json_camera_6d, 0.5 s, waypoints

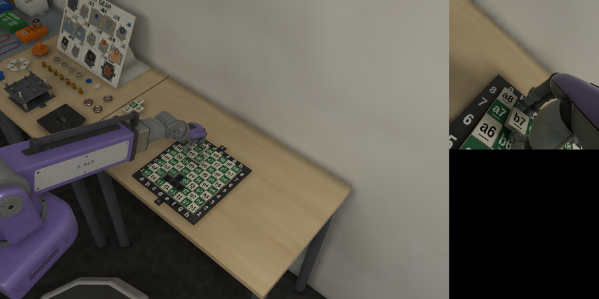R -113 -16 1454, 1 65 76, 64 -59 50, 28, tips 14 26 121, 24 69 123, 6 69 124, -8 28 65, -17 31 56. Base. Camera 1907, 2 -67 -74
{"arm": {"position": [-0.113, -0.016, 1.454], "rotation": [-0.769, -0.479, 0.424, 0.640, -0.586, 0.498], "gripper": 0.028, "thumb": [0.014, 0.026, 0.121], "index": [0.024, 0.069, 0.123], "middle": [0.006, 0.069, 0.124], "ring": [-0.008, 0.028, 0.065], "little": [-0.017, 0.031, 0.056]}, "base": [0.000, 0.000, 0.000]}

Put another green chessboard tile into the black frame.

{"arm": {"position": [-0.114, -0.021, 1.449], "rotation": [-0.769, -0.478, 0.424, 0.639, -0.588, 0.495], "gripper": 0.057, "thumb": [0.016, 0.007, 0.122], "index": [0.024, 0.082, 0.123], "middle": [0.006, 0.082, 0.122], "ring": [-0.009, 0.030, 0.073], "little": [-0.017, 0.031, 0.063]}, "base": [0.000, 0.000, 0.000]}
